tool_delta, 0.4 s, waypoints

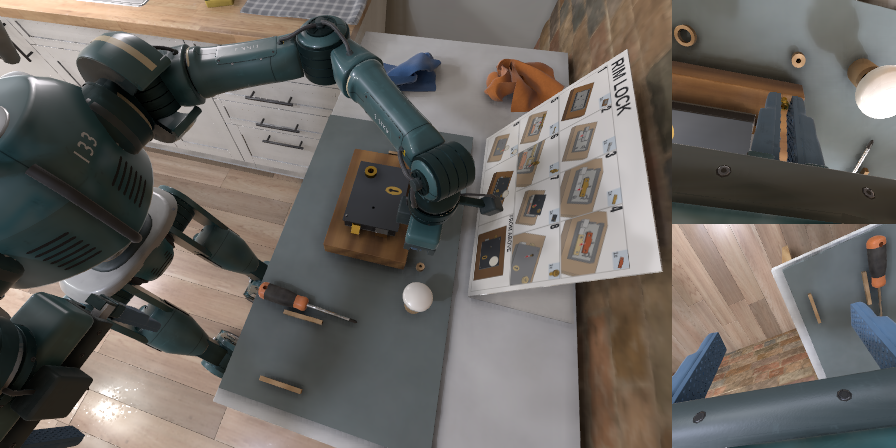R -268 360 18, 1 100 1, 44 -1 90, 110. L 110 545 249, 1 100 1, -31 1 -95, 8. Base. Camera 656, -7 88 47, 100 7 0

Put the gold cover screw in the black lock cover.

R500500500 L460475489501500413492 B500500500
